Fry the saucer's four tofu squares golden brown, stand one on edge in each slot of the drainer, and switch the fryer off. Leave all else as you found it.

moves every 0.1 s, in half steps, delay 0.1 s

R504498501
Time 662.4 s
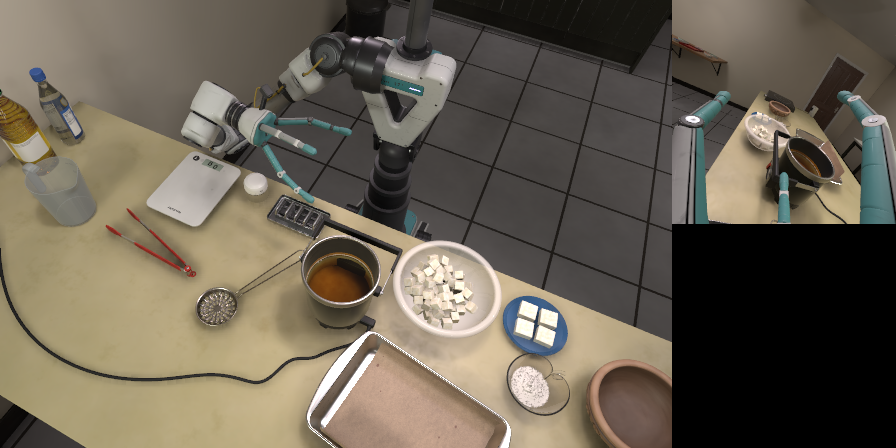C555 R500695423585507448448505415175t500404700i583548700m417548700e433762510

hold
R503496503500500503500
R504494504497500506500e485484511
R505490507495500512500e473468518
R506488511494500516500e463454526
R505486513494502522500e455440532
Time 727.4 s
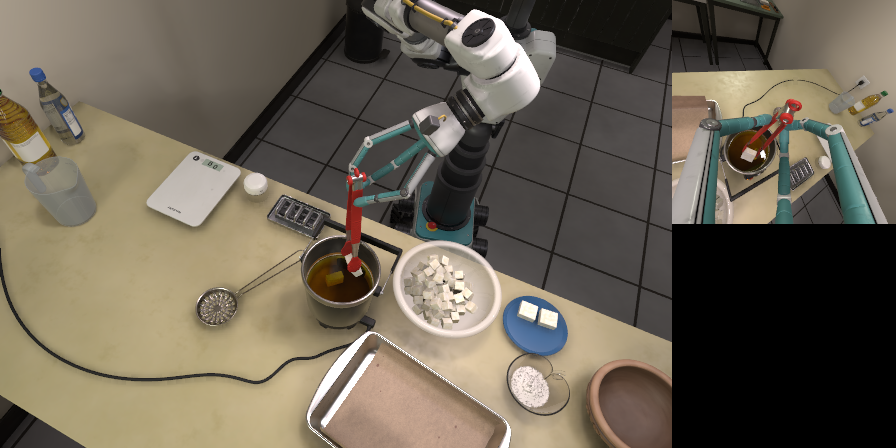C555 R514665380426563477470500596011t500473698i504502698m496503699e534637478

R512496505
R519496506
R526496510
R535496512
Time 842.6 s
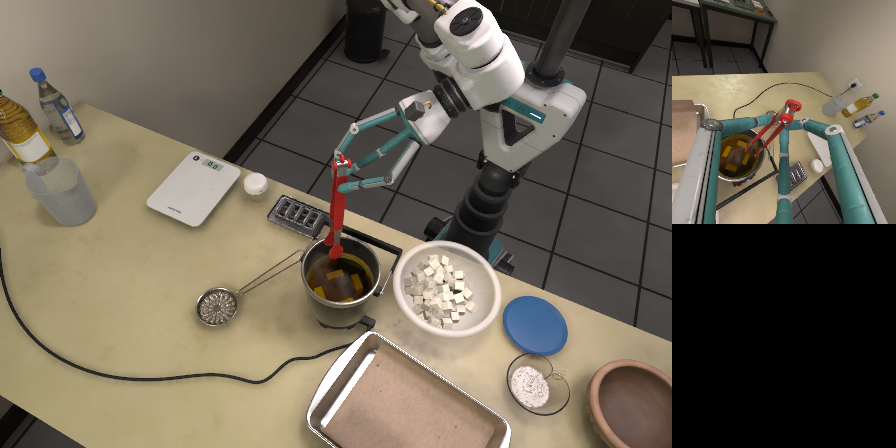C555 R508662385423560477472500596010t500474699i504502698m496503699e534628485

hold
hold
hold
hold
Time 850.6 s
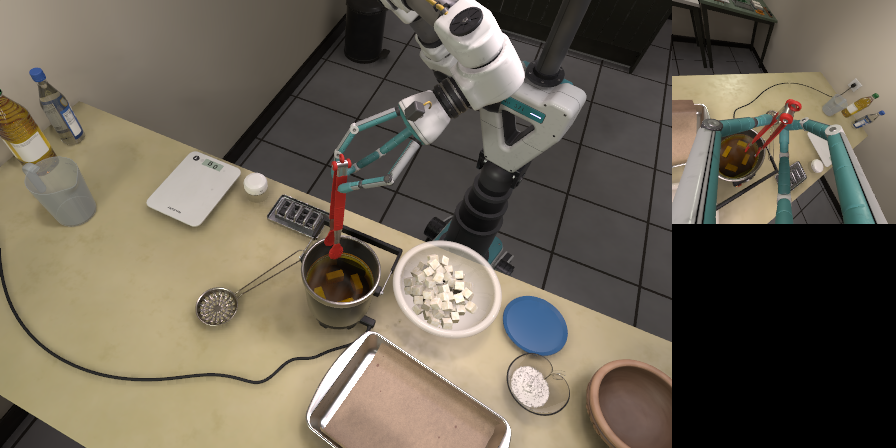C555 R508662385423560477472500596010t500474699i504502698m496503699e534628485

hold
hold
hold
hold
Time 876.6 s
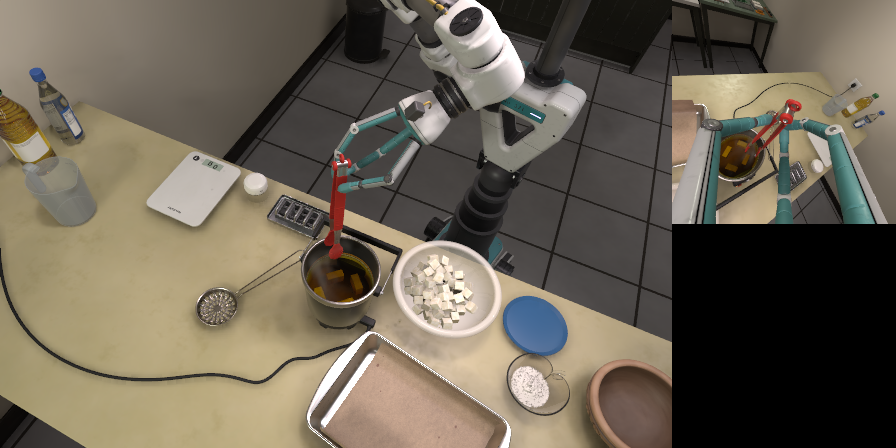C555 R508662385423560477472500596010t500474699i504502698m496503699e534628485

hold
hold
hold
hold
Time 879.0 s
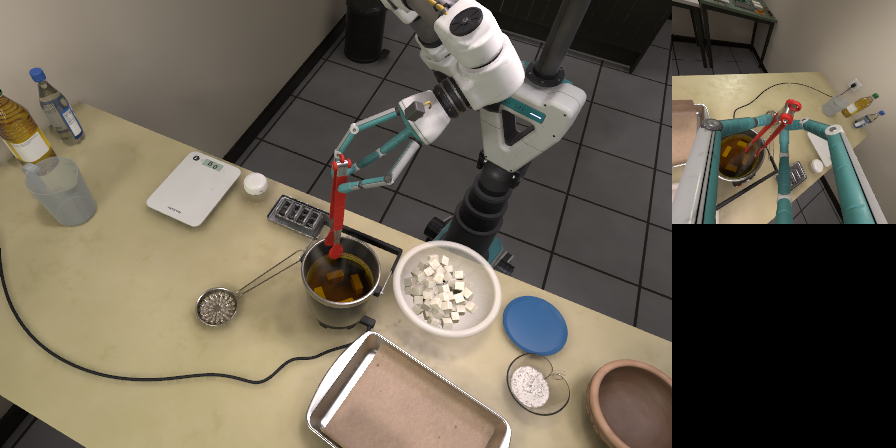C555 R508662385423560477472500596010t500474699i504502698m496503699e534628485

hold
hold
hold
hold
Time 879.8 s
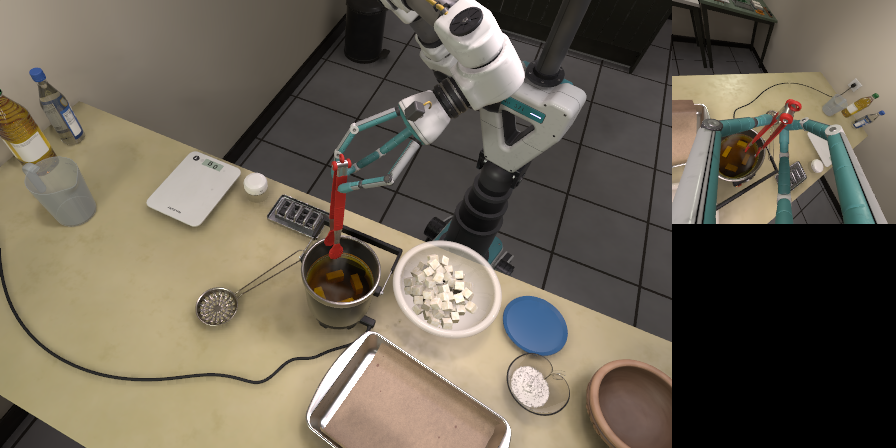C555 R508662385423560477472500596010t500474699i504502698m496503699e534628485

hold
hold
hold
hold
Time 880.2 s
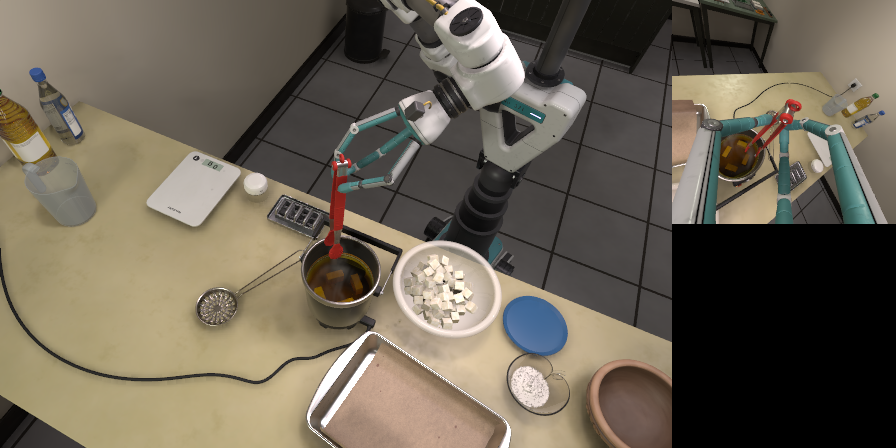C555 R508662385423560477472500596010t500474699i504502698m496503699e534628485

hold
hold
hold
hold
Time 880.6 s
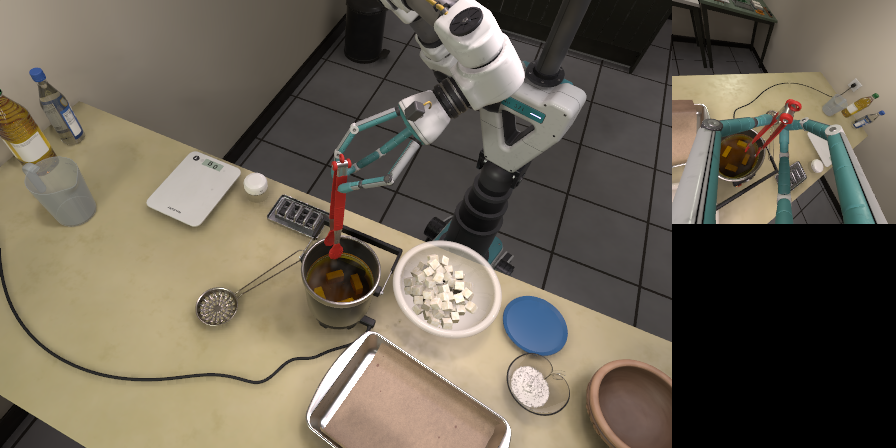C555 R508662385423560477472500596010t500474699i504502698m496503699e534628485

hold
hold
hold
hold
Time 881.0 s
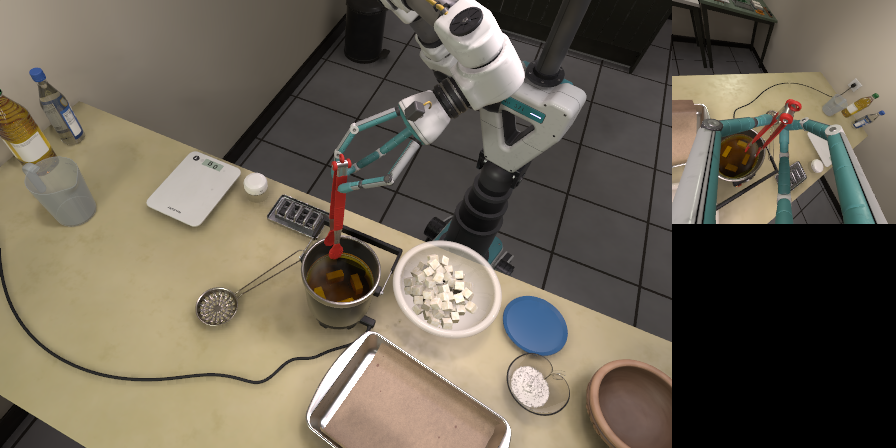C555 R508662385423560477472500596010t500474699i504502698m496503699e534628485

hold
hold
hold
hold
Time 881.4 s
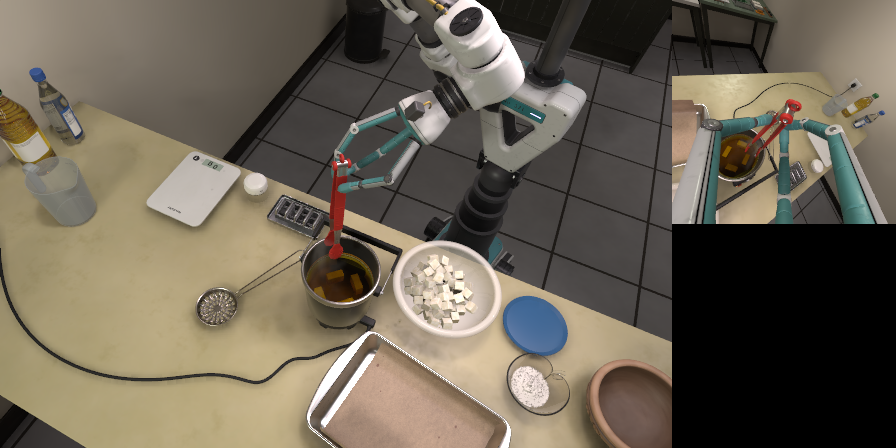C555 R508662385423560477472500596010t500474699i504502698m496503699e534628485

hold
hold
hold
hold
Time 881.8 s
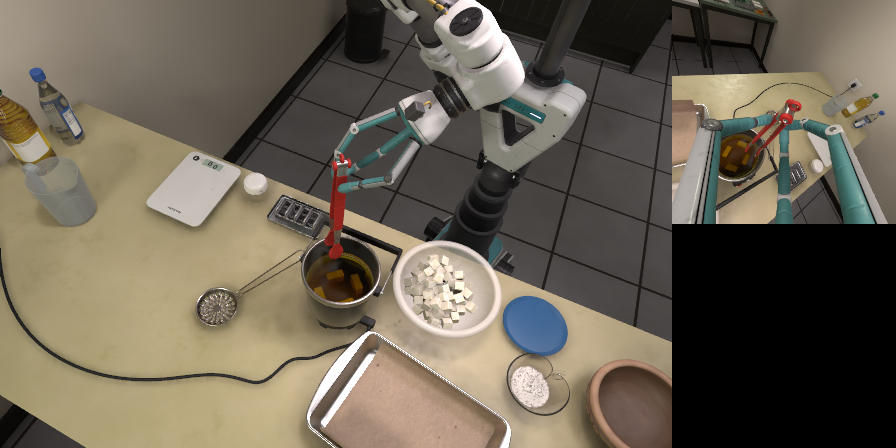C555 R508662385423560477472500596010t500474699i504502698m496503699e534628485

hold
hold
hold
hold
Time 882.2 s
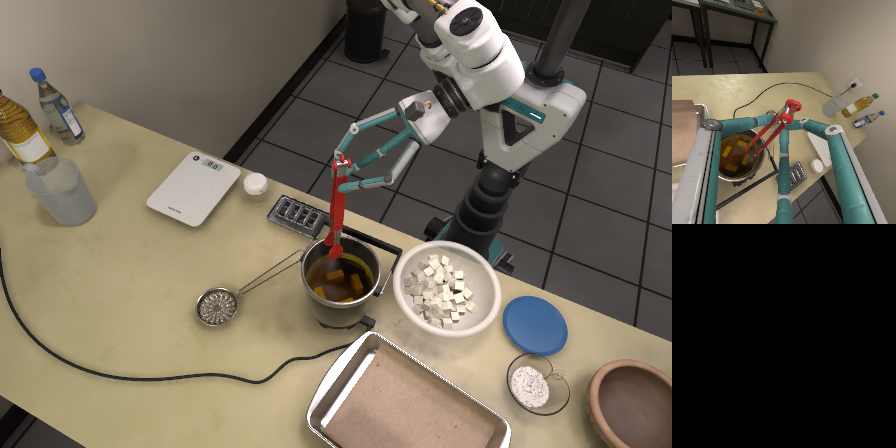C555 R508662385423560477472500596010t500474699i504502698m496503699e534628485

hold
hold
hold
hold
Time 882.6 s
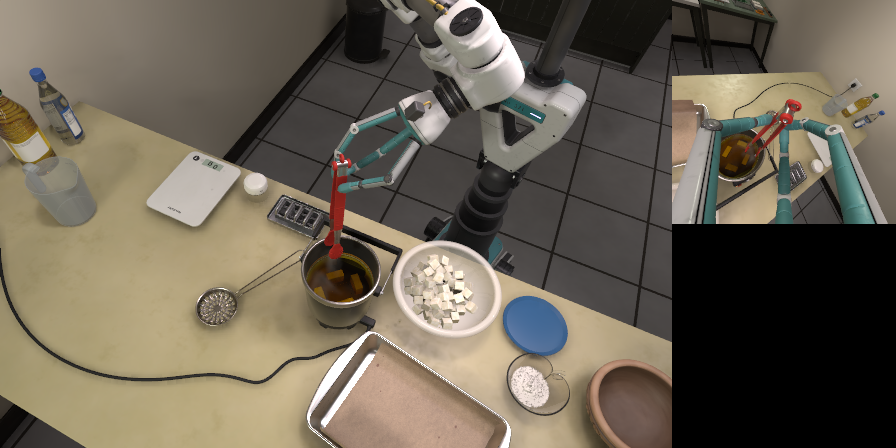C555 R508662385423560477472500596010t500474699i504502698m496503699e534628485

hold
hold
hold
hold
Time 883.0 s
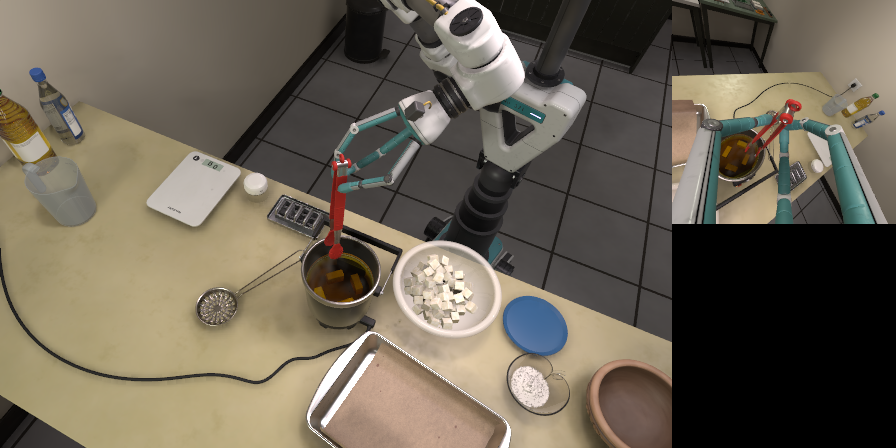C555 R508662385423560477472500596010t500474699i504502698m496503699e534628485

hold
hold
hold
hold
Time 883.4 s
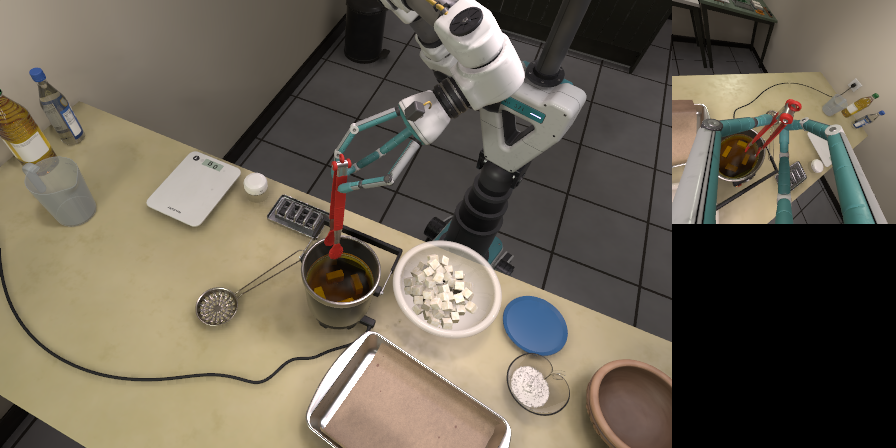C555 R508662385423560477472500596010t500474699i504502698m496503699e534628485

hold
hold
hold
hold
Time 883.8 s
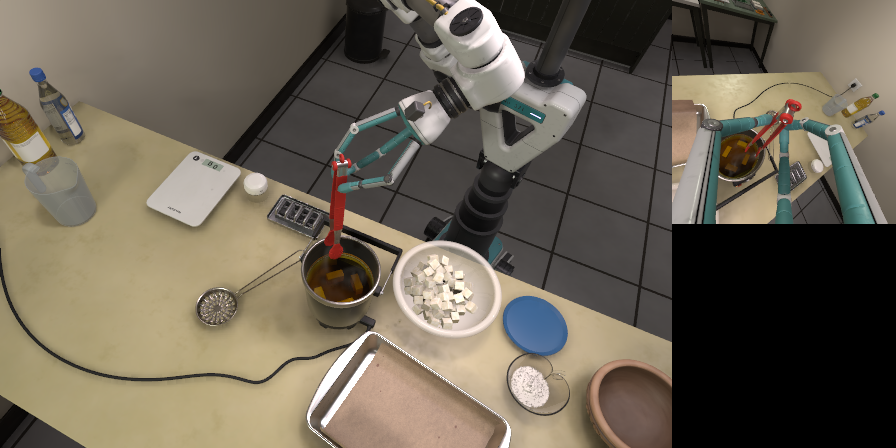C555 R508662385423560477472500596010t500474699i504502698m496503699e534628485

hold
hold
hold
hold
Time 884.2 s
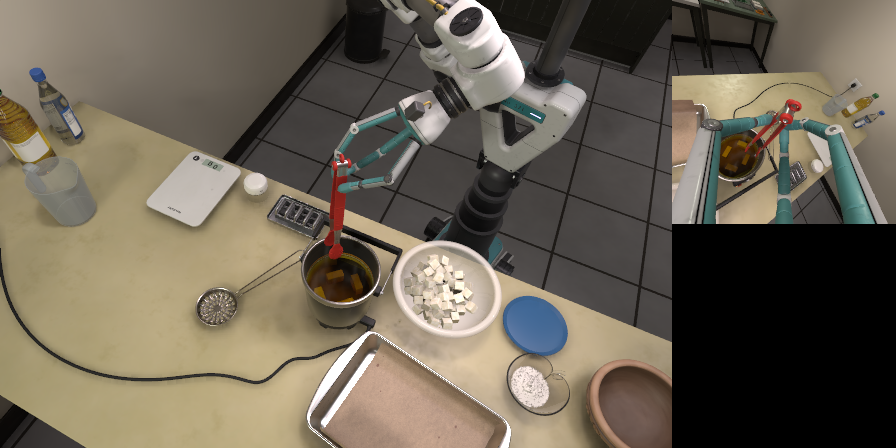C555 R508662385423560477472500596010t500474699i504502698m496503699e534628485

hold
hold
hold
hold
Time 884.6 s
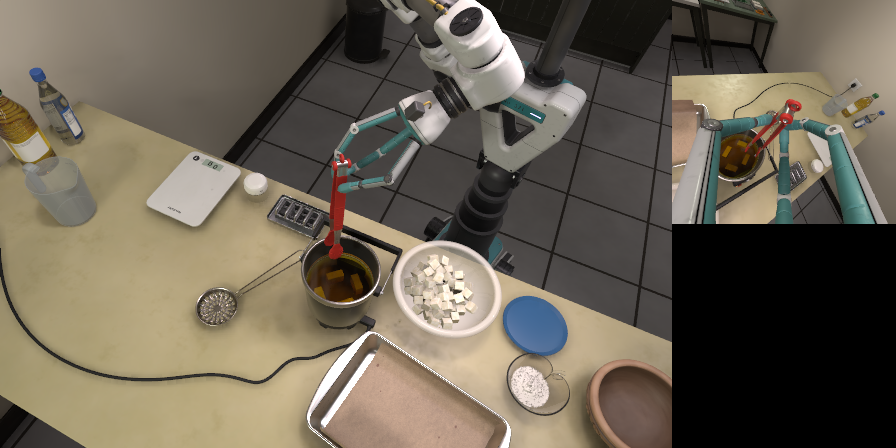C555 R508662385423560477472500596010t500474699i504502698m496503699e534628485

hold
hold
hold
hold
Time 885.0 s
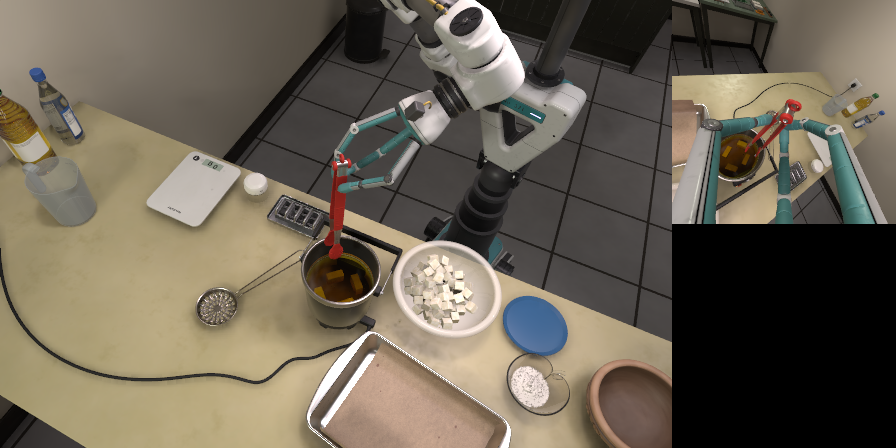C555 R508662385423560477472500596010t500474699i504502698m496503699e534628485

hold
hold
hold
hold
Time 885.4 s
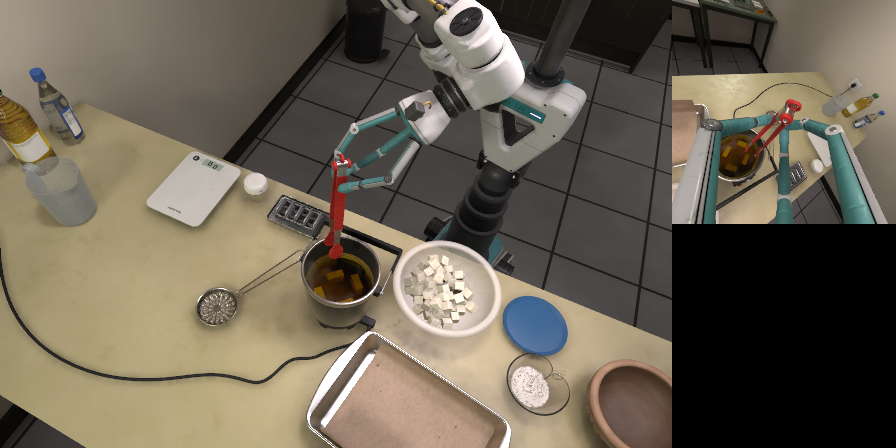C555 R508662385423560477472500596010t500474699i504502698m496503699e534628485

hold
hold
hold
hold
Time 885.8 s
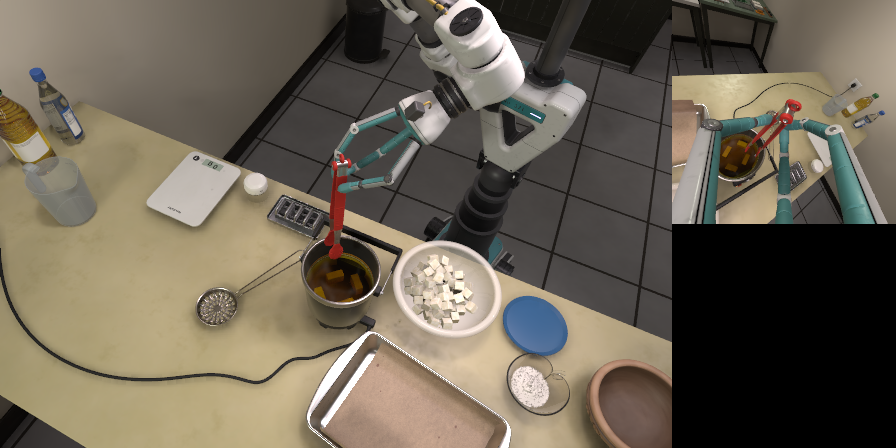C555 R508662385423560477472500596010t500474699i504502698m496503699e534628485

hold
hold
hold
hold
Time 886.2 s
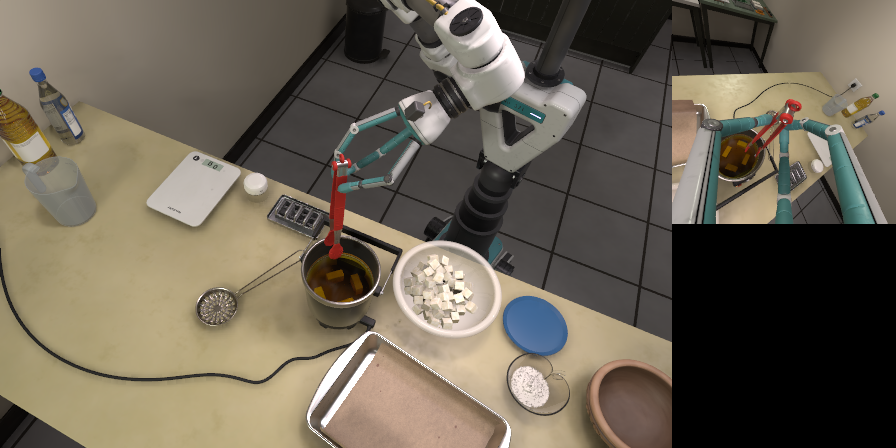C555 R508662385423560477472500596010t500474699i504502698m496503699e534628485

hold
hold
hold
hold
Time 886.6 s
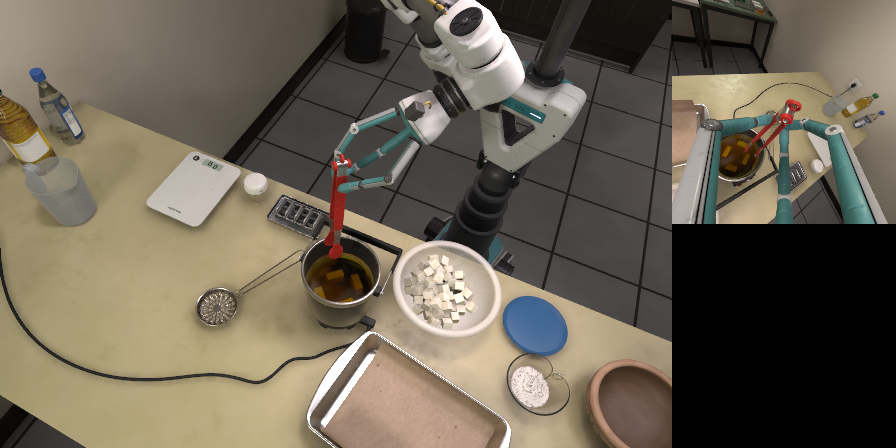C555 R508662385423560477472500596010t500474699i504502698m496503699e534628485

hold
hold
hold
hold
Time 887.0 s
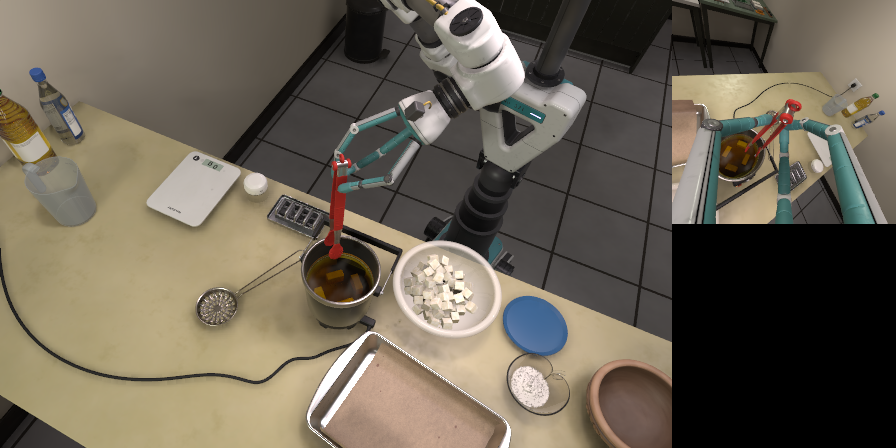C555 R508662385423560477472500596010t500474699i504502698m496503699e534628485

hold
hold
hold
hold
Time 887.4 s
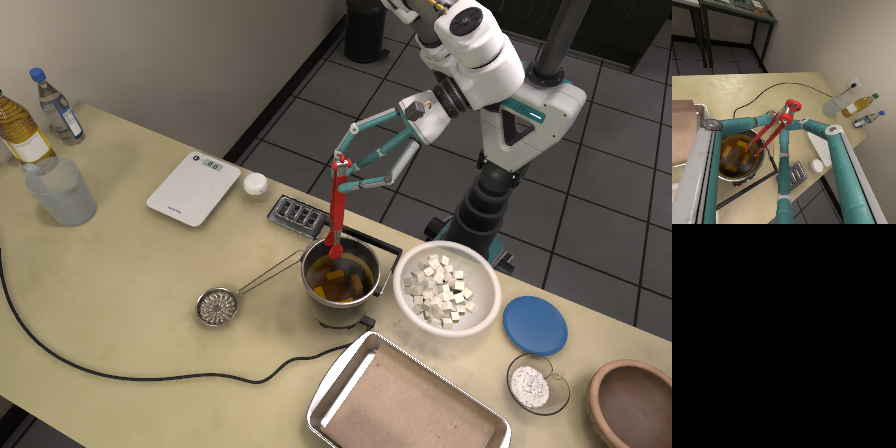C555 R508662385423560477472500596010t500474699i504502698m496503699e534628485

hold
hold
hold
hold
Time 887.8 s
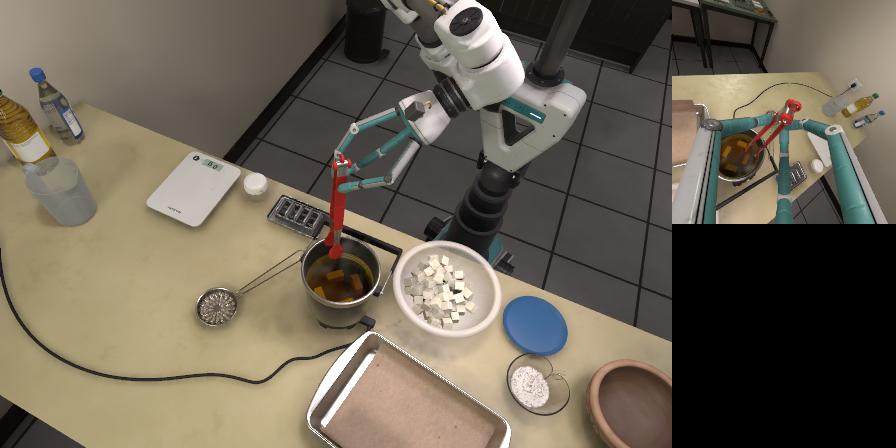C555 R508662385423560477472500596010t500474699i504502698m496503699e534628485

hold
hold
hold
hold
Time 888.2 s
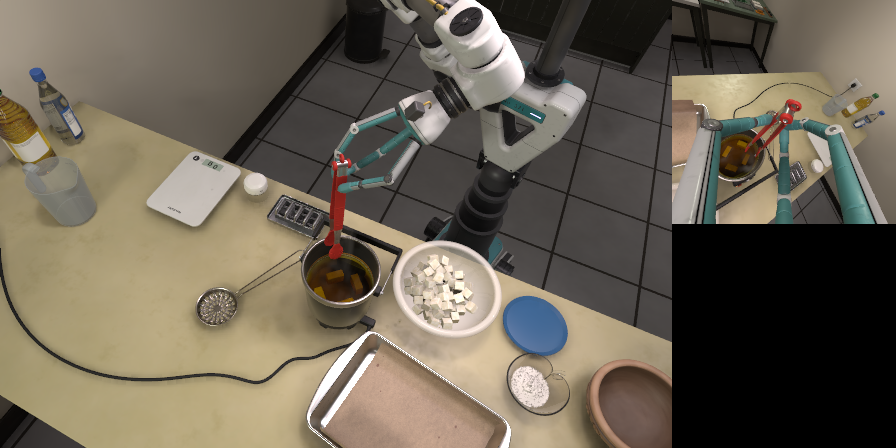C555 R508662385423560477472500596010t500474699i504502698m496503699e534628485

hold
hold
hold
hold
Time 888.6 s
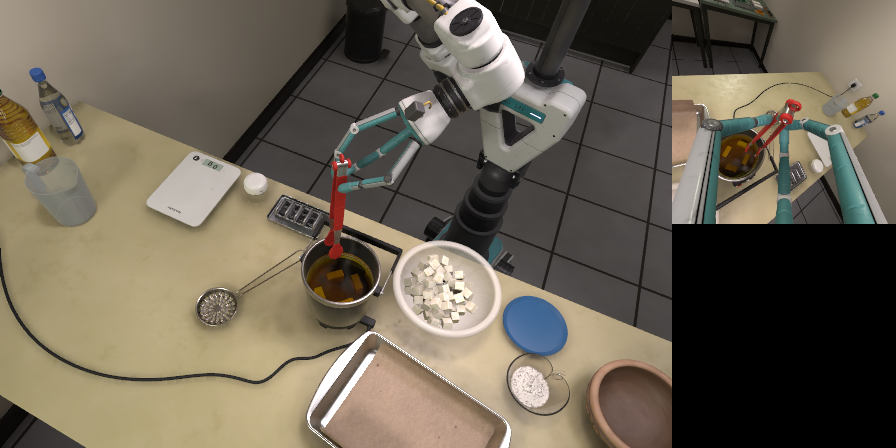C555 R508662385423560477472500596010t500474699i504502698m496503699e534628485

hold
hold
hold
hold
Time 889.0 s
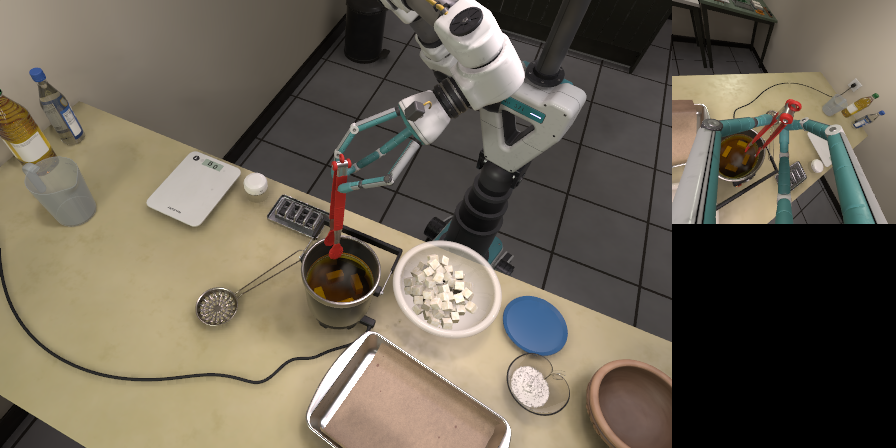C555 R508662385423560477472500596010t500474699i504502698m496503699e534628485

hold
hold
hold
hold
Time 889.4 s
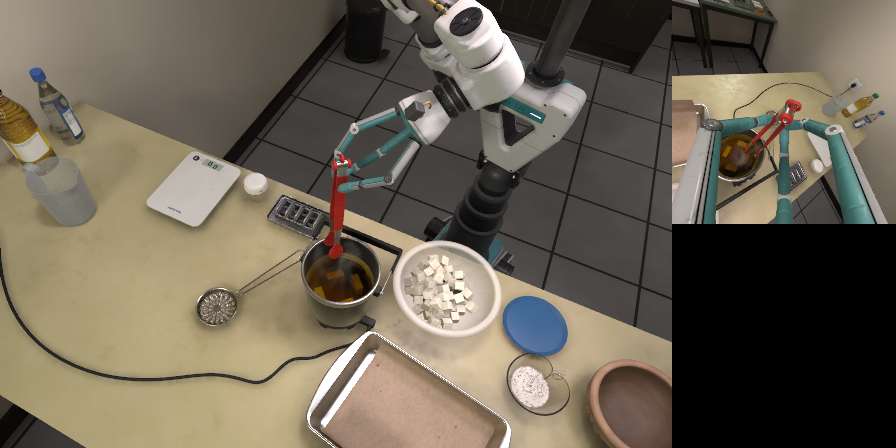C555 R508662385423560477472500596010t500474699i504502698m496503699e534628485

hold
hold
hold
hold
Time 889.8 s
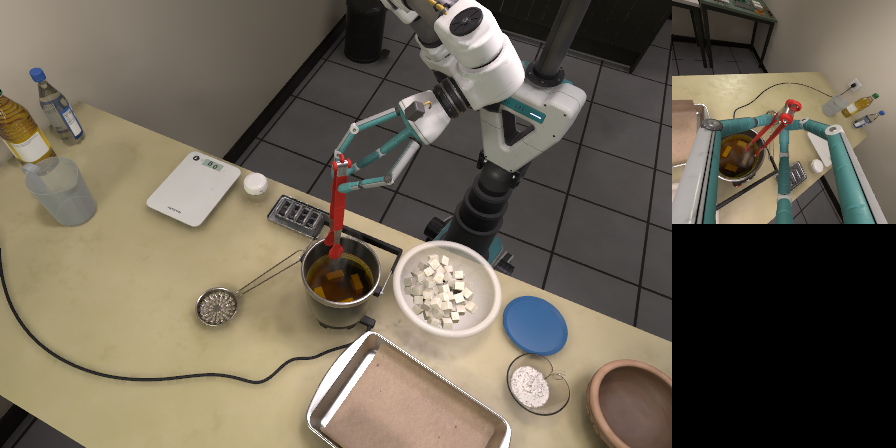C555 R508662385423560477472500596010t500474699i504502698m496503699e534628485

hold
hold
hold
hold
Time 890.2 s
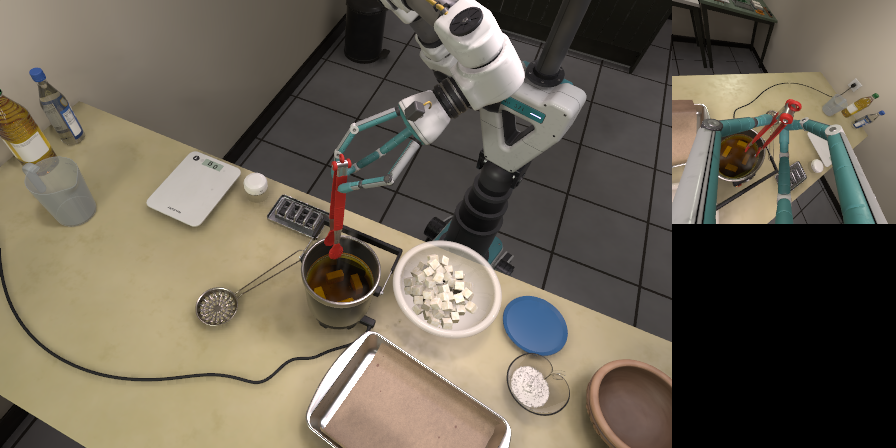C555 R508662385423560477472500596010t500474699i504502698m496503699e534628485

hold
hold
hold
hold
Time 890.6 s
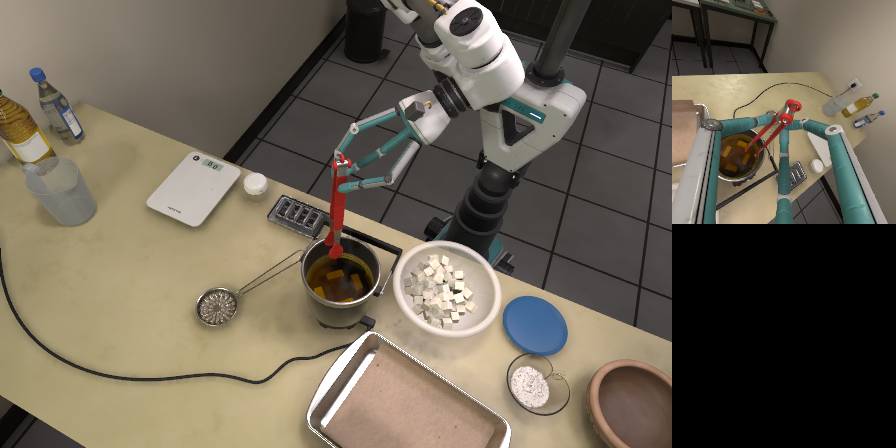C555 R508662385423560477472500596010t500474699i504502698m496503699e534628485

hold
hold
hold
hold
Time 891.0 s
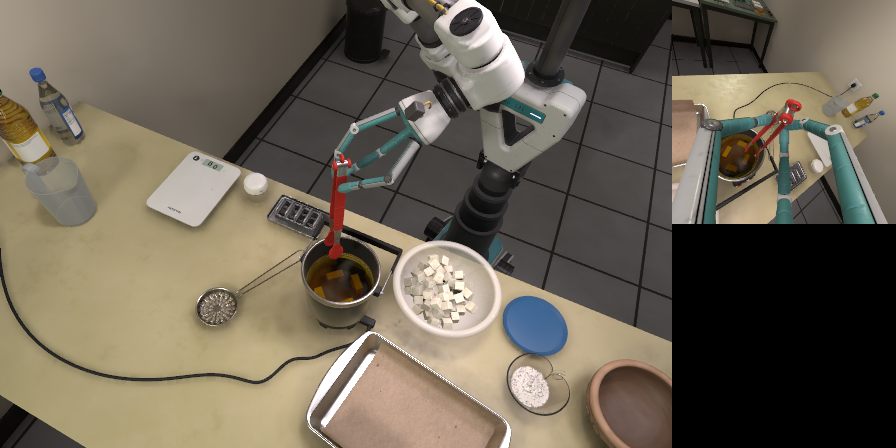C555 R508662385423560477472500596010t500474699i504502698m496503699e534628485

hold
hold
hold
hold
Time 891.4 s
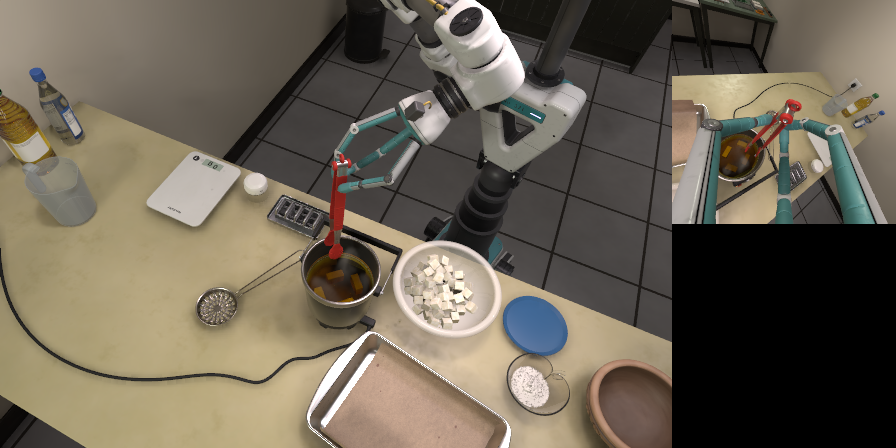C555 R508662385423560477472500596010t500474699i504502698m496503699e534628485

hold
hold
hold
hold
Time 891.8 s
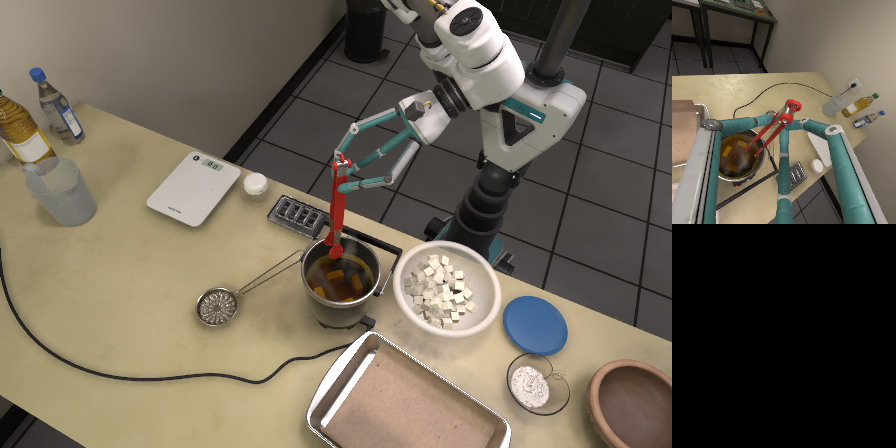C555 R508662385423560477472500596010t500474699i504502698m496503699e534628485

hold
hold
hold
hold
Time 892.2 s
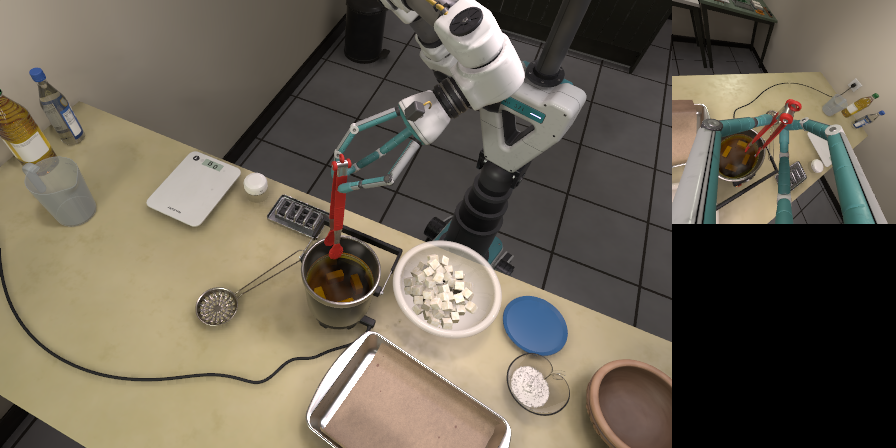C555 R508662385423560477472500596010t500474699i504502698m496503699e534628485

hold
hold
hold
hold
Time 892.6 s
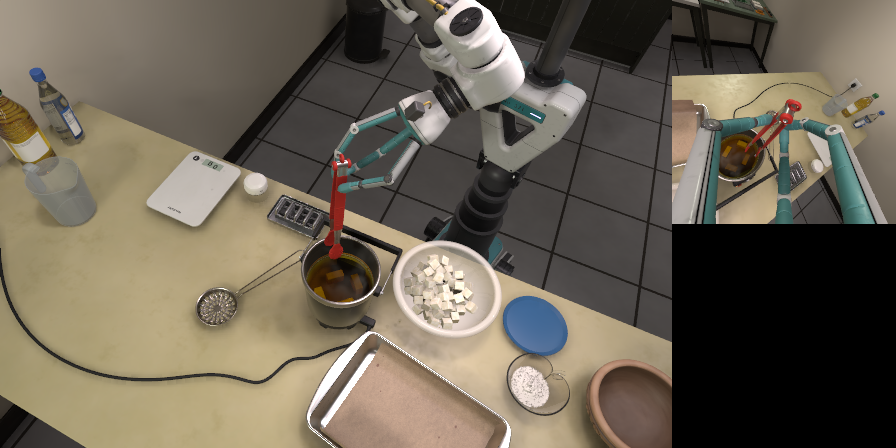C555 R508662385423560477472500596010t500474699i504502698m496503699e534628485

hold
hold
hold
hold
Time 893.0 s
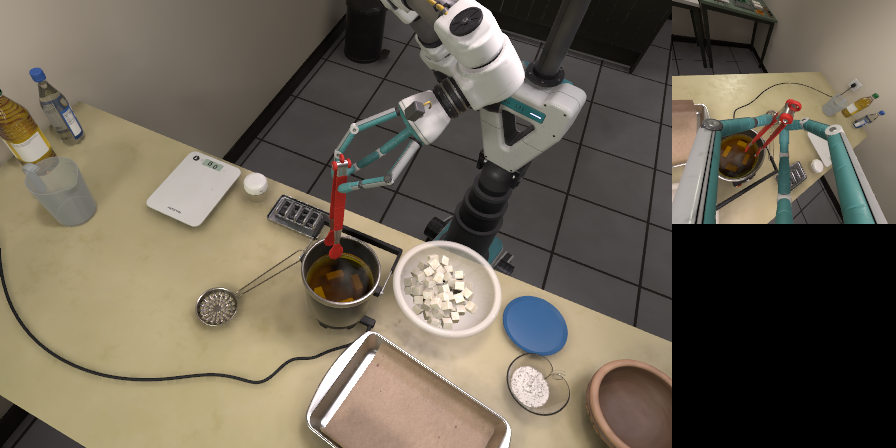C555 R508662385423560477472500596010t500474699i504502698m496503699e534628485

hold
hold
hold
hold
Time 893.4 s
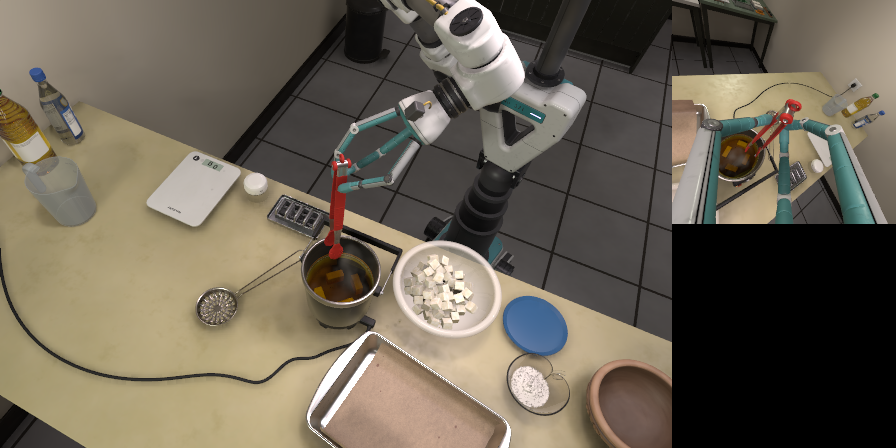C555 R508662385423560477472500596010t500474699i504502698m496503699e534628485

hold
hold
hold
hold
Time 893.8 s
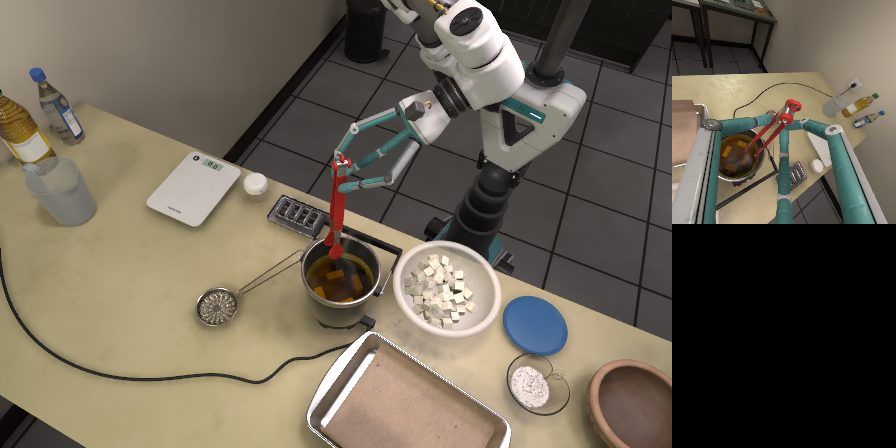C555 R508662385423560477472500596010t500474699i504502698m496503699e534628485

hold
hold
hold
hold
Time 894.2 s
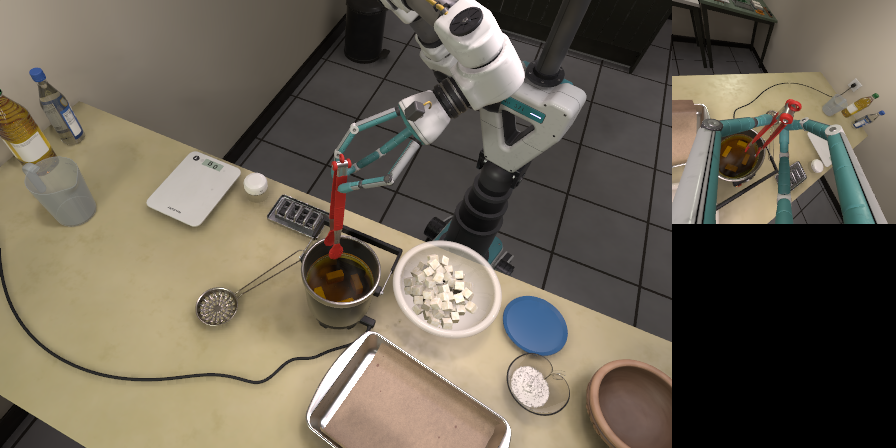C555 R508662385423560477472500596010t500474699i504502698m496503699e534628485

hold
hold
hold
hold
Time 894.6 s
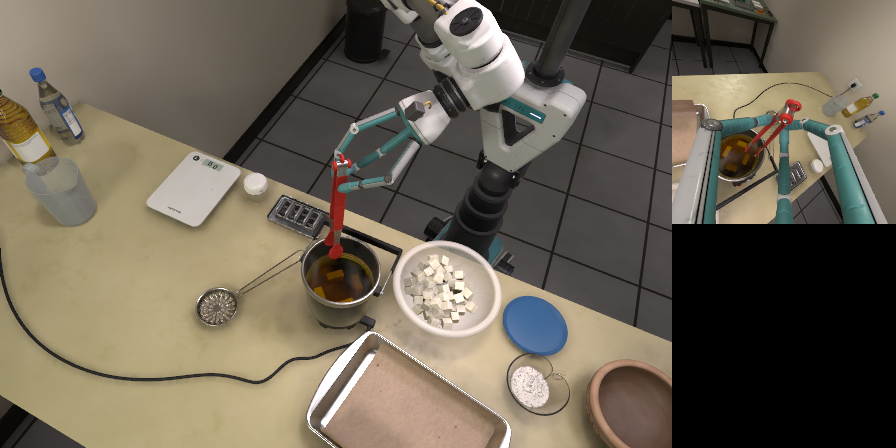C555 R508662385423560477472500596010t500474699i504502698m496503699e534628485

hold
hold
hold
hold
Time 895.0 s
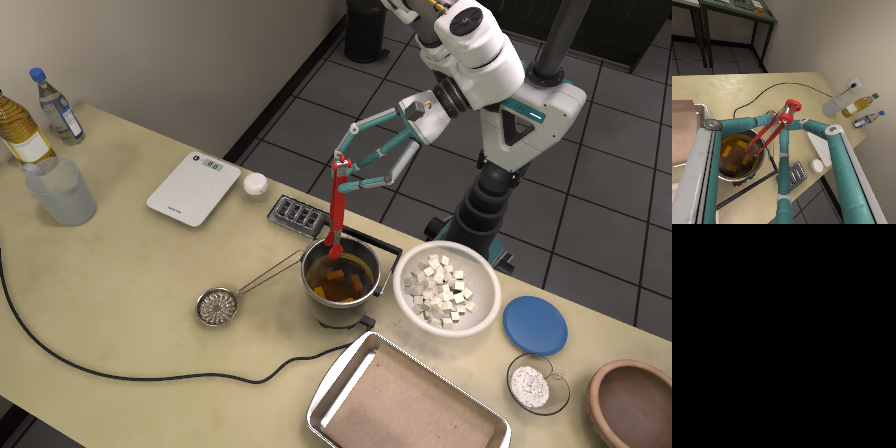C555 R508662385423560477472500596010t500474699i504502698m496503699e534628485

hold
hold
hold
hold
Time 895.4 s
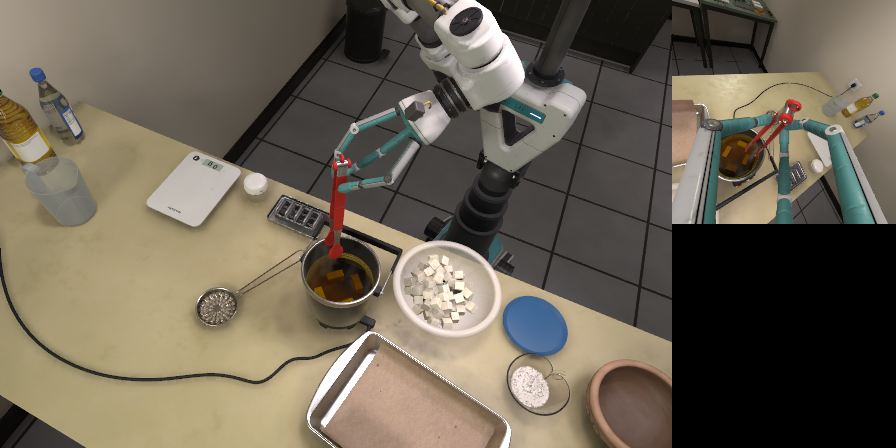C555 R508662385423560477472500596010t500474699i504502698m496503699e534628485

hold
hold
hold
hold
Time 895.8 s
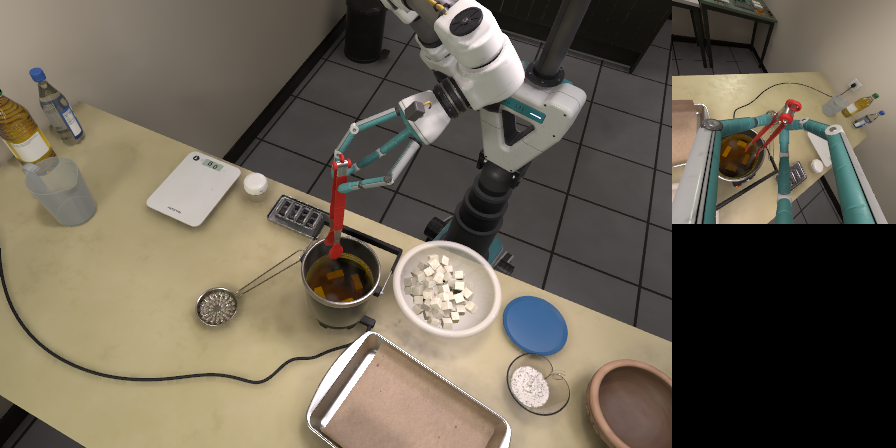C555 R508662385423560477472500596010t500474699i504502698m496503699e534628485

hold
hold
hold
hold
